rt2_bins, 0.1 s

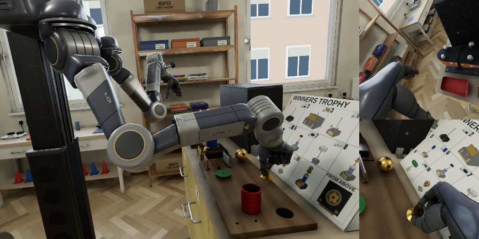R 593 -228 68, -5 14 -99, 80 59 5, 5, tips 15 31 124, 16 58 125, 7 44 72, -10 40 63, -21 39 57. L 375 428 261, 0 0 -100, -72 -69 0, 96, tips 15 12 123, 21 -106 124, 4 -106 125, -13 -107 122, -28 -104 102. Base. Camera 287 -770 361, 9 98 -20, 99 -11 -7

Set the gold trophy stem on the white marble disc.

0 125 138 142 128 128 133 255 128 128 128 128 128 128 128 128 127 128 128 128 128 128 127 128 128 128 128 128 128 0 128 128 128 128 128 128 128 128 128 128 128 128 128 128 128 128 128 128
